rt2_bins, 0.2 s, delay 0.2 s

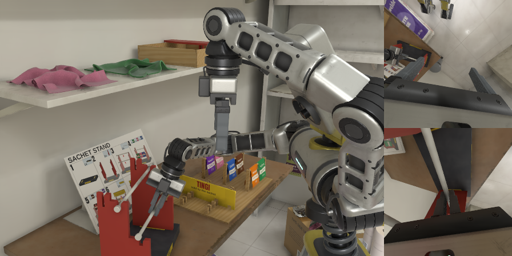R 520 -86 180, 38 20 -90, -92 16 -35, 8. L 339 219 542, 0 0 -100, 0 100 0, 110. Base. Camera 374 902 774, 3 -95 -31, -100 -4 1

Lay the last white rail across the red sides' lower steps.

0 128 128 117 128 128 128 255 128 128 128 128 128 128 0 128 128 128
